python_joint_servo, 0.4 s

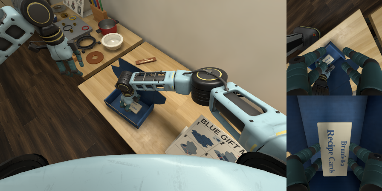R joints 67 -3 -104 66 74 -70 111, 422 69 57, -1 -1 -100, 80 -60 0, 51, tips 18 -32 130, 19 35 131, -19 35 131, -19 -32 131. L joints 69 58 -57 107 83 -107 -127, 460 272 316, 0 0 -100, 99 14 0, 32, tips 18 24 131, 19 -24 131, -19 -23 132, -19 24 132. Torso joints 832. Base. Head 0 60. Camera 121 2 695, 49 -1 -87, -1 -100 0
right.servo_j([1.176, -0.047, -1.811, 1.152, 1.286, -1.229, 1.946])
right.gripper.move(0.051)
right.move_thumb(0.018, -0.032, 0.130)
right.move_index(0.019, 0.035, 0.131)
right.move_middle(-0.019, 0.035, 0.131)
right.move_ring(-0.019, -0.032, 0.131)
left.servo_j([1.196, 1.013, -1.001, 1.868, 1.450, -1.864, -2.218])
left.gripper.move(0.032)
left.move_thumb(0.018, 0.024, 0.131)
left.move_index(0.019, -0.024, 0.131)
left.move_middle(-0.019, -0.023, 0.132)
left.move_ring(-0.019, 0.024, 0.132)
torso.move(0.832)
base.move(0.000, 0.000, 0.000)
head.move(-0.008, 1.055)

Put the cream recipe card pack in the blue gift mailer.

right.servo_j([1.102, -0.093, -1.854, 1.024, 1.261, -1.145, 1.901])
right.gripper.move(0.036)
right.move_thumb(0.018, -0.004, 0.122)
right.move_index(0.020, -0.009, 0.113)
right.move_middle(-0.018, -0.009, 0.112)
right.move_ring(-0.018, 0.010, 0.113)
left.move_middle(-0.019, -0.024, 0.132)
